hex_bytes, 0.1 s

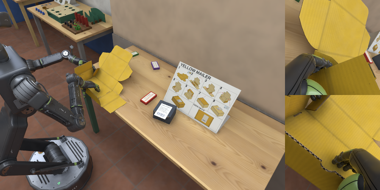R -387 990 1064, 0 100 -2, 67 2 74, 92, tips 15 -6 125, 21 100 125, 4 100 125, -13 100 122, -28 100 105. L -430 917 1249, 47 24 -85, -80 -30 -52, 96, tips 17 10 122, 21 -106 124, 4 -106 125, -12 -107 122, -28 -104 102. Base. Camera 1808, 0 69 72, 100 0 0

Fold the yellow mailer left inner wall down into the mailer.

8027FC7FE8008008000878008008008008008008008008008008008008008008007F77FA81886C81083D000800800800800800800800800800800800800800800800800800800
